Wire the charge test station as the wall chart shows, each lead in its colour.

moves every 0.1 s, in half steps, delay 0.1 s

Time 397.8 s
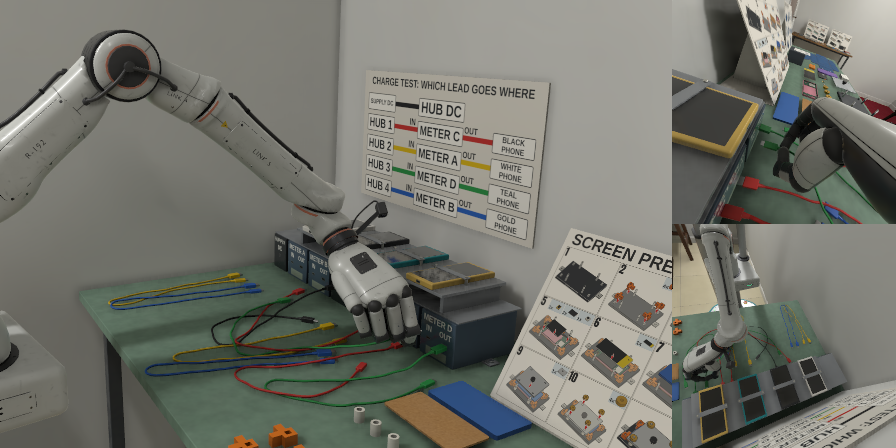C514 R533626532530595508543494410000t527559654i527574657m509564589r486561579l469559572e421510512

R493506506
R495510504
R498510501
R501512496
R504508491
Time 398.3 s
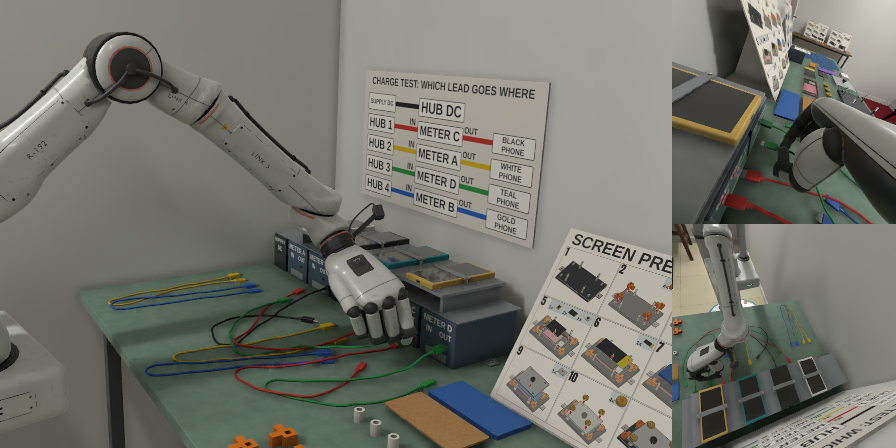C514 R532629533530595508543494410000t527559654i527574657m509564589r486561579l469559572e422510513

R503504489
R505498488
R505494488
R504490491
R501488496
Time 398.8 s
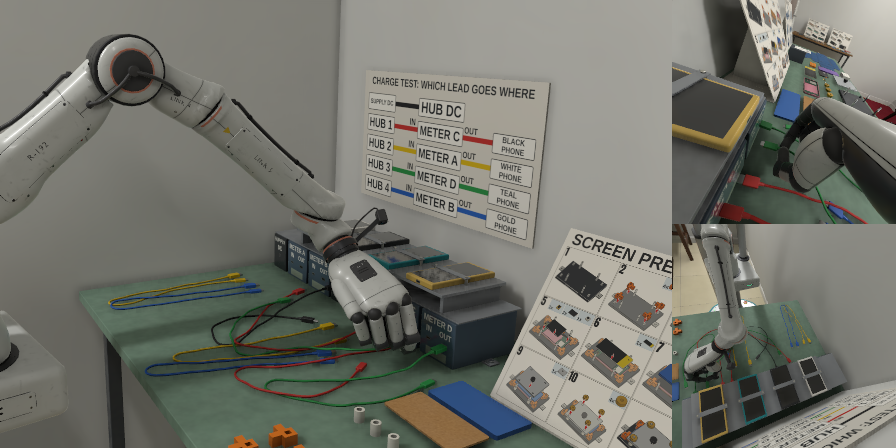C514 R534629530530595508543494410000t527559654i527574657m509564589r486561579l469559572e422511512

R497490503
R493494510
R492498508
hold
hold
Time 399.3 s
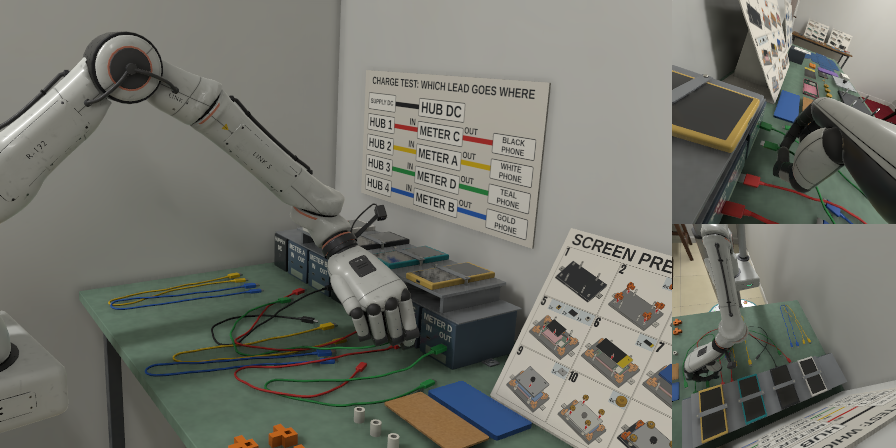C514 R533628532530595508543494410000t527559654i527574657m509564589r486561579l469559572e422510513

hold
hold
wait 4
R508504500501498496500
R515510500500496492500
R514512498500496492500
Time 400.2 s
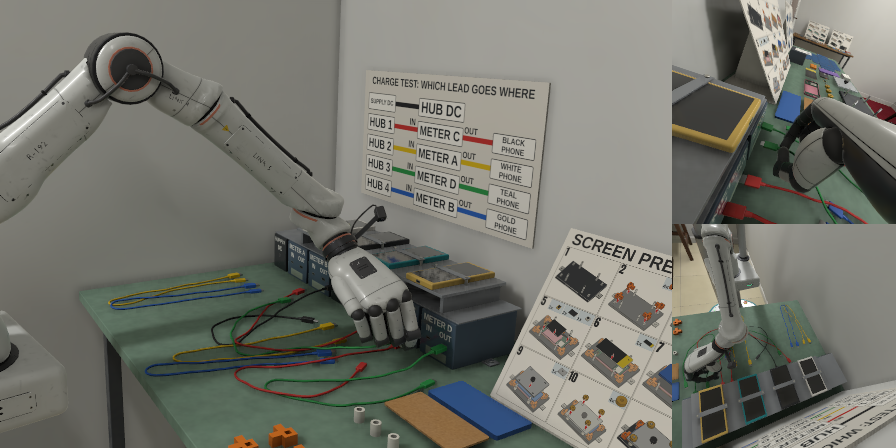C514 R534629532532594508543493410000t527559654i527574657m509564589r486561579l469559572e422510513

R510508499500498494500
R504504501501498496500
R500500500
hold
hold
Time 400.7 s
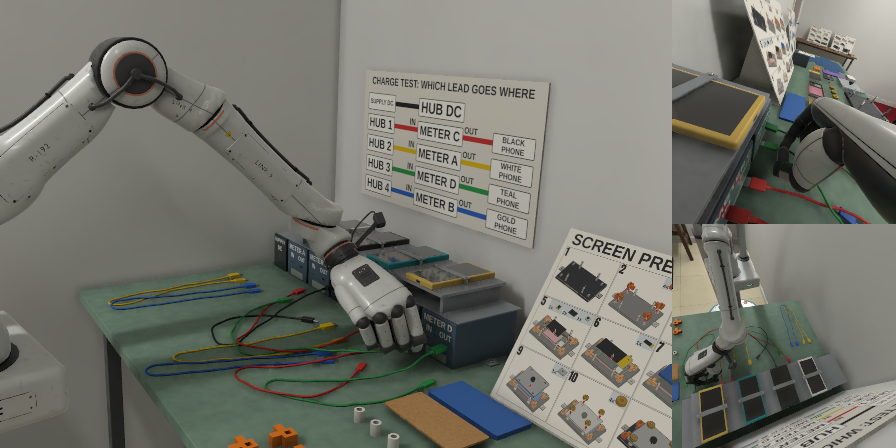C514 R536631532535593509545491411000t527559654i527574657m509564589r486561579l469559572e423512513

hold
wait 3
R502496499498502501500
R504496501499504502500
R504498501499504502500
hold
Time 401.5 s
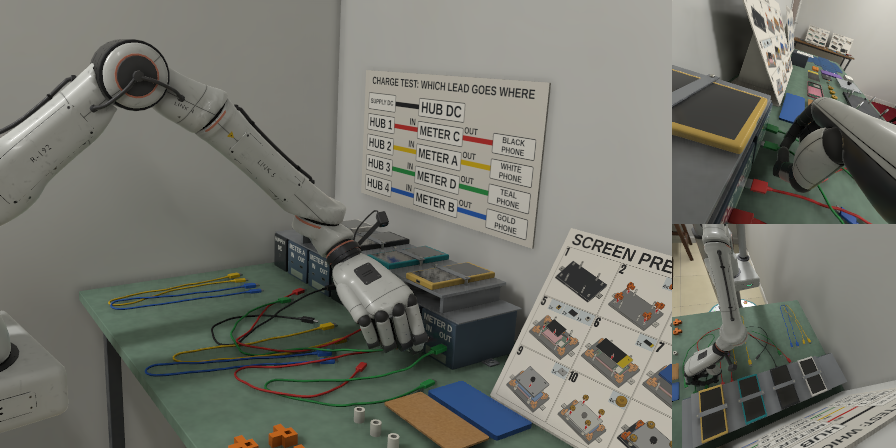C514 R537630532535594508543491410000t527559654i527574657m509564589r486561579l469559572e424513514

R498498501
hold
hold
hold
R499498498
hold
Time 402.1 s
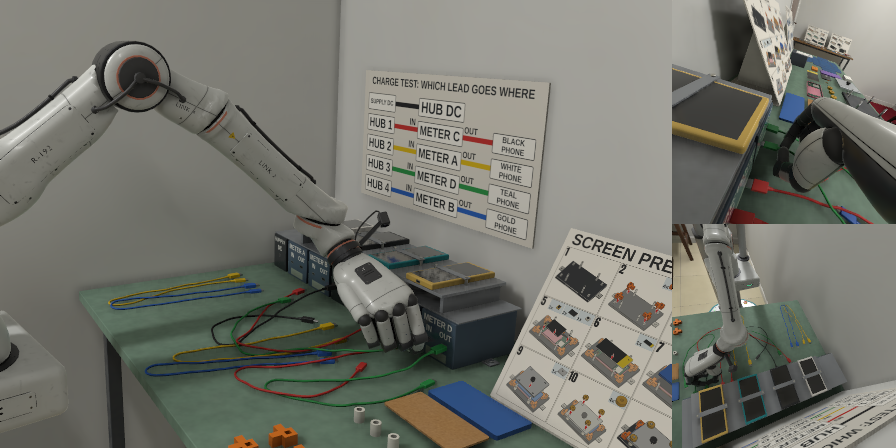C514 R537631532534594507543491410000t527559654i527574657m509564589r486561579l469559572e424513514

hold
hold
R500496500
R501496502
R501498502
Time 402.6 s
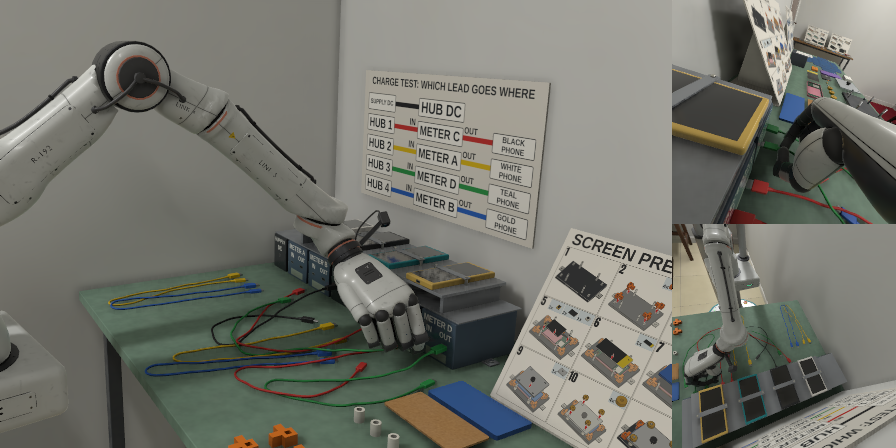C514 R537630532534594507543491410000t527559654i527574657m509564589r486561579l469559572e424513514

R503498503
hold
hold
R500498500
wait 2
R502498501502500501500
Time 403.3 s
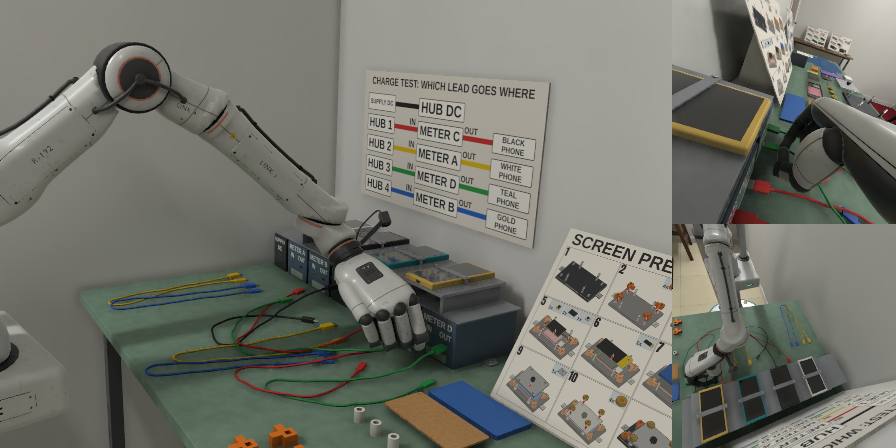C514 R538630533534594507543491410000t527559654i527574657m509564589r486561579l469559572e425514514

R503498503505500503500
R505496503505500505500
R505496503505500503500
hold
R503496503502498501500
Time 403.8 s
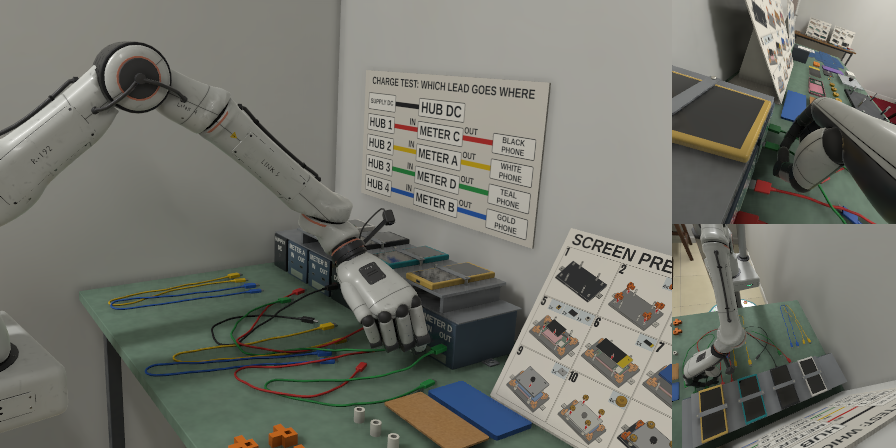C514 R538631533532594510543495410000t527559654i527574657m509564589r486561579l469559572e425514513

hold
R503494503500500500500
R503496503
hold
hold
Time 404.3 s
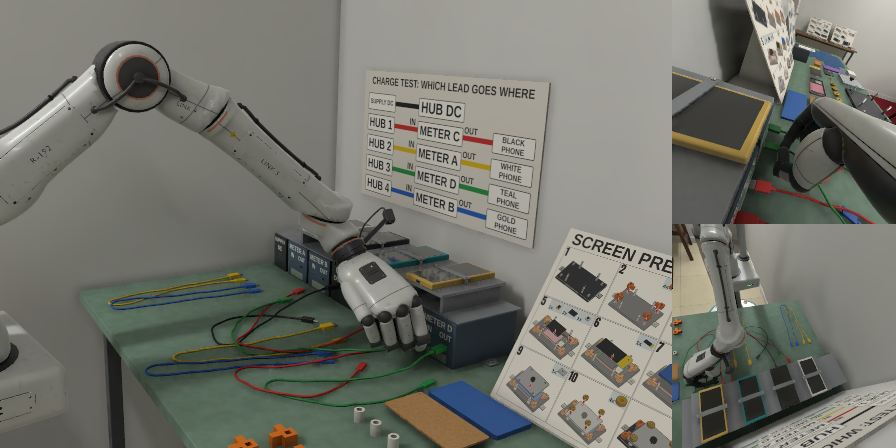C514 R538630533532594511543496410000t526559654i527574657m509564589r486561579l469559572e425513513

hold
R502496506
R503496503
hold
hold
R504498505
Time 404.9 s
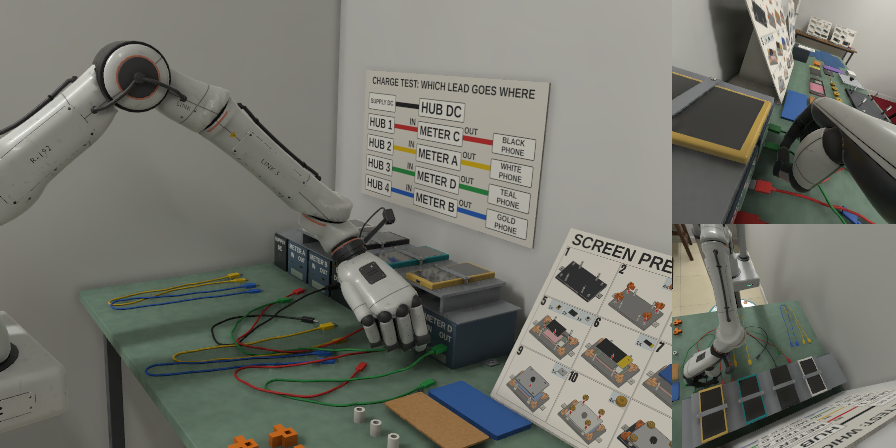C514 R538630533532594511543496410000t526559654i527574657m509564589r486561579l469559572e425513513

hold
hold
hold
R502496499
R499496496
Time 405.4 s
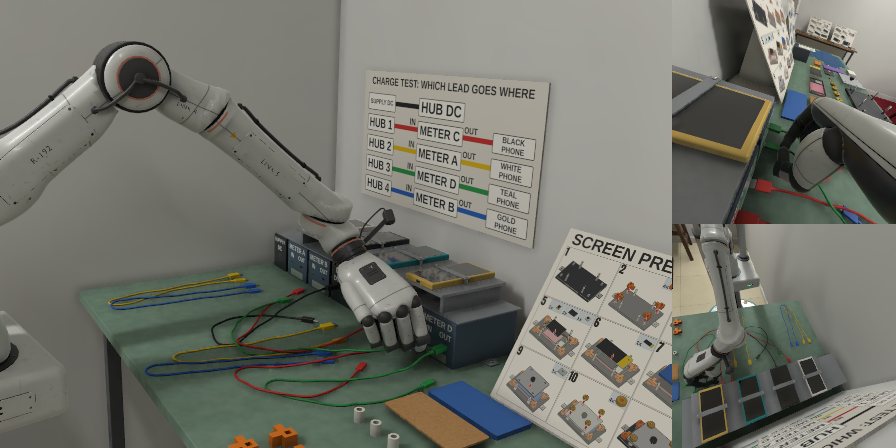C514 R538631533532594511543496410000t526559654i527574657m509564589r486561579l469559572e425514513

hold
R498498499
Rt500511494i503489492m500500503r500499502l501499502
Rt498498498i500502497m500498510r500498505l501499505
Rt497489501i498511499m500499512r500497511l502496508
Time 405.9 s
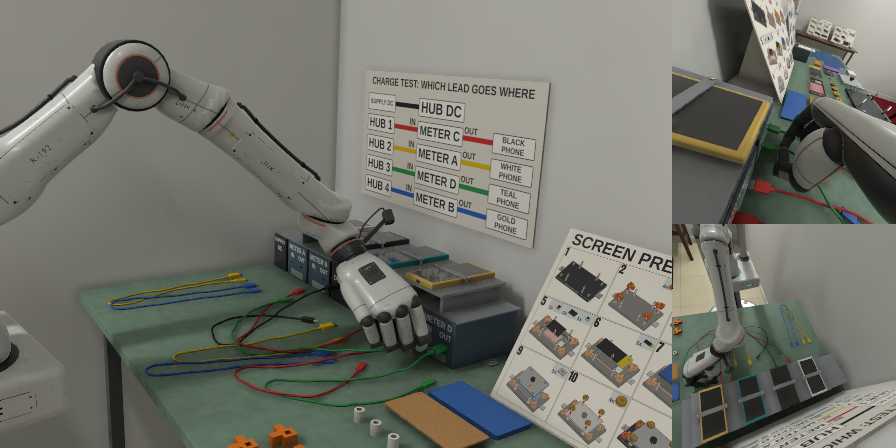C514 R538631533532594511543496410000t527559653i529574657m509564590r486560581l469558573e425513513

Rt497487502i496513500r500498507l501498509
Rt498488502i497511501m500500503
Rt500493501i499504501m500500503r500500503l500500504
Rt500496501i499501501m500500503
Rr500500503
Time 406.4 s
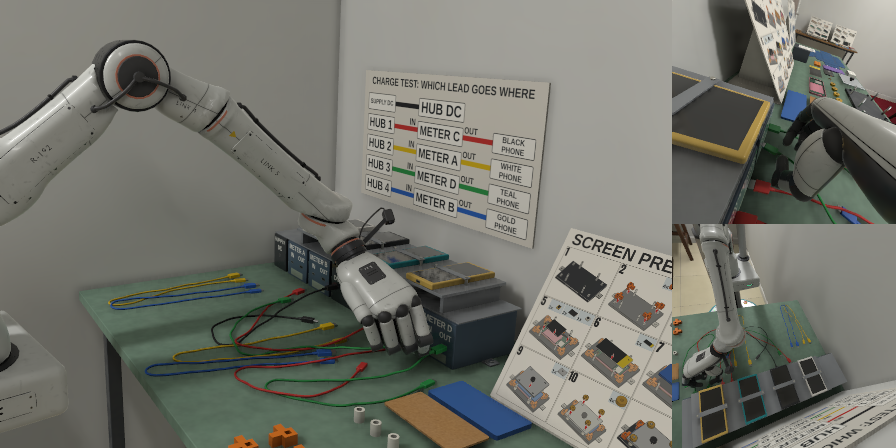C514 R538630533532594511543496410010t523544655i525588656m509562602r486557591l470556584e425513513

Rt501500500m500500502r500500503
Rt501502500m500499502
Ri500499500
Rt501503500
Rt501503499
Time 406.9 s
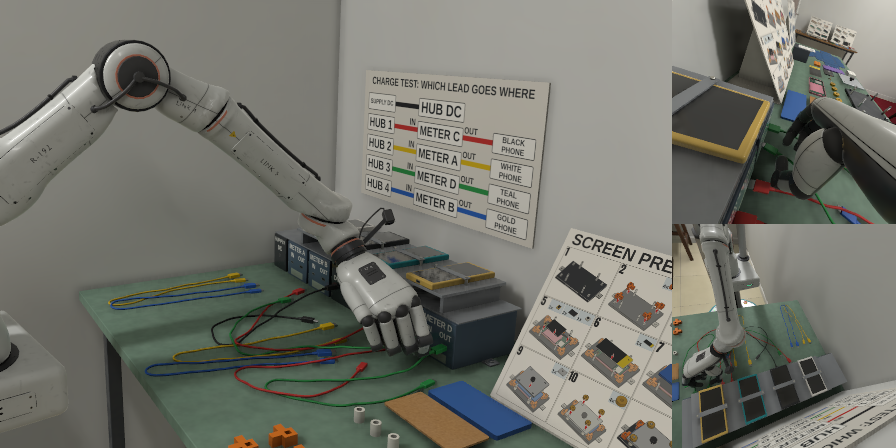C514 R538631533532594511543496410009t524544655i525587657m509561605r486557594l470555585e425513513

hold
Rt501502499i500499499
hold
Rt501502500
hold
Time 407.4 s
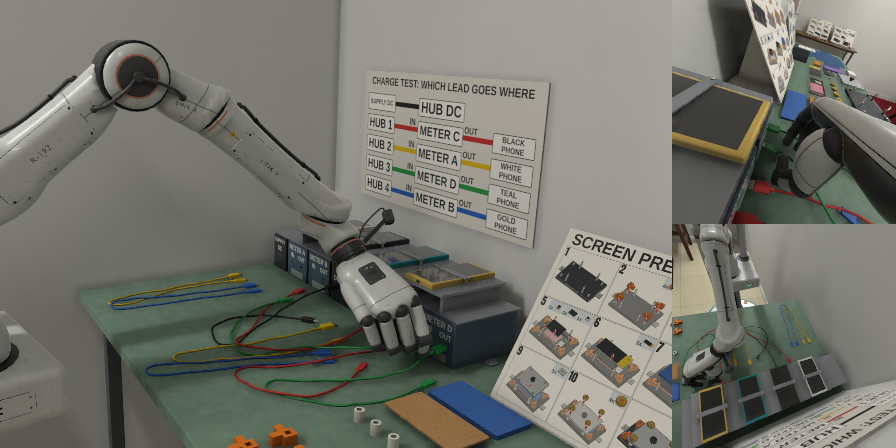C514 R538631533532594511543496410006t524547654i525587656m509561605r486557594l470555585e425513513

Rt500504500i500495500
Rt500504500
hold
Rt500503500i500495500
Rt500503500
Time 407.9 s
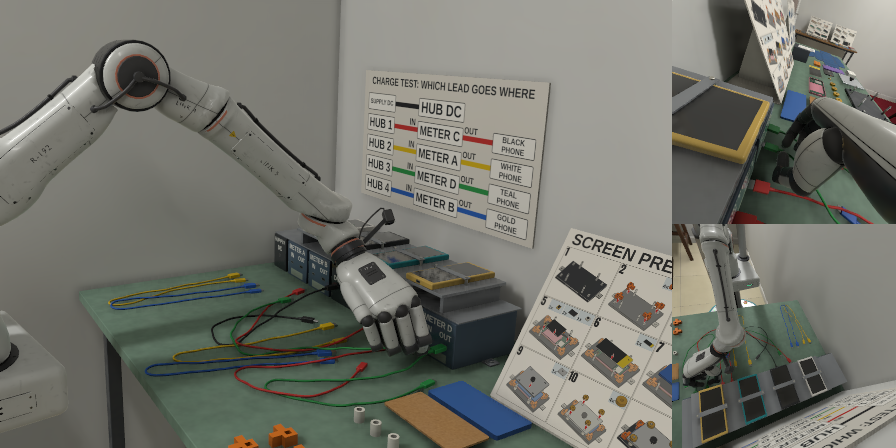C514 R538631533532594511543496410000t524551654i526582657m509561605r486557594l470555585e425513513

Ri501495500
Rt501503500i501495500
Rt501504500i501494500
Ri500494499
Rt500504500i500494499
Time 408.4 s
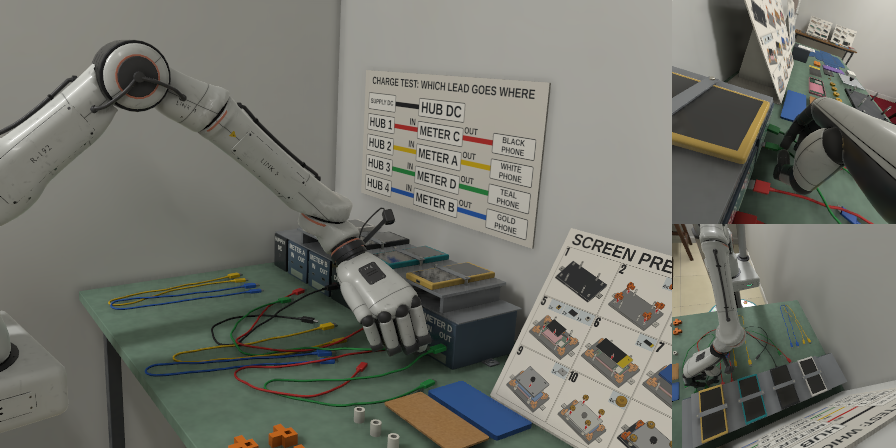C514 R538630533532594511543496410000t524555655i527576658m509561605r486557594l470555585e425513513

Rt500505499
Rt501504498i501495497r500500499
Rt502512494i503488493m500500496r500500496l500501497
Rt503518490i504482488m500499495l501500496
Rt503519489i504481487r500500496l501501496
